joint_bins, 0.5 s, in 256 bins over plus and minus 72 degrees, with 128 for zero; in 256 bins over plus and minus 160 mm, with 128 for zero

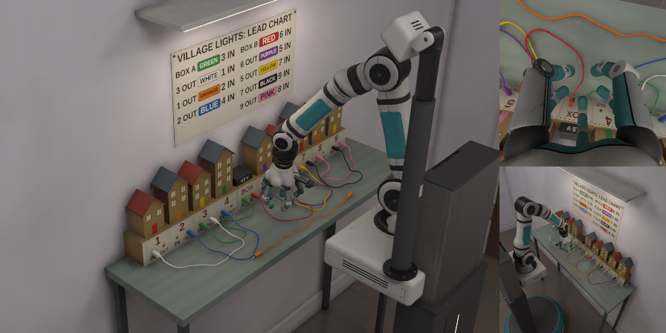R joints -10 8 132 -12 34 -25, 465 46 945, 13 -9 -99, 71 71 3, 51, tips 0 -34 146, 32 -10 147, 20 27 147, -20 27 146, -32 -10 146. Torso joints 667. Base. Camera -800 1597 2229, 58 -64 -50, -74 -67 1

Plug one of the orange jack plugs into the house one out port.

89 139 118 118 151 119 83 128 128 128 128 128 128 128 128 128 128 128 128 128 128 128 128 128 128 128
